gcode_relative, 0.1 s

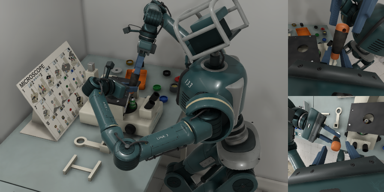R 326 -18 341, 27 32 -91, 13 -95 -29, 60. L 348 9 271, -58 -70 -43, -77 64 1, 28. Base. Camera 142 1357 1161, 9 -82 -56, -99 -11 -1

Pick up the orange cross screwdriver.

T1 G91 G1 X3.6 Y3.4 Z-9.6
T2 G91 G1 X0.0 Y0.0 Z0.0 A0.0 B0.0 C0.0 S1.3
